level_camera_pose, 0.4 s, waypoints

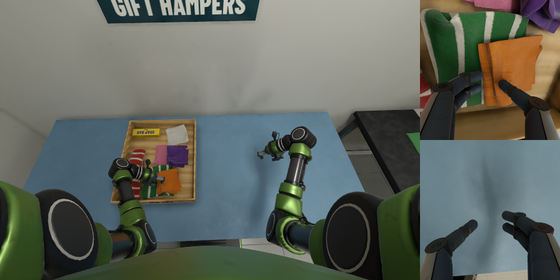R 294 816 365, 0 100 9, 100 0 0, 41, tips 0 -30 146, 12 29 147, -12 29 147. L -284 939 273, 20 98 0, 98 -20 1, 27, tips 0 23 145, 12 -21 147, -12 -21 146. Base. Head 0 60. Camera 984, 0 87 49, 100 0 0
R573704341500600509600500500041t500500500i500500500m500500500 L429735318520598500598480501027t500500500i500500500m500500500 B500500500 E500500

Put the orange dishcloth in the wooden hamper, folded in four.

R573704341500600509600500500042t500501500 L426734318513599500599487501031t500501500i500498500m500498500
